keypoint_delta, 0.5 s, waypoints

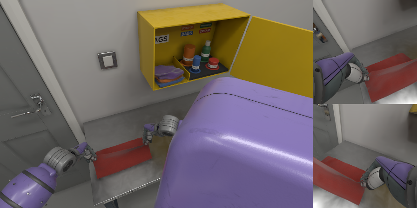R -38 718 457, -25 94 -22, -38 12 92, 0, tips 15 40 124, 22 50 126, 6 49 125, -13 47 122. L -271 716 365, 33 94 2, 37 -11 -92, 0, tips 17 -45 124, 22 -56 127, 4 -47 125, -13 -47 121. Base. Camera 824, 1 70 71, 100 -2 0

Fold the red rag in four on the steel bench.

R478526545515495478515500477t506539477i496474486m499487493r500501500 L483527548506493472506498471t504461476i497528486m501512493 B500500500
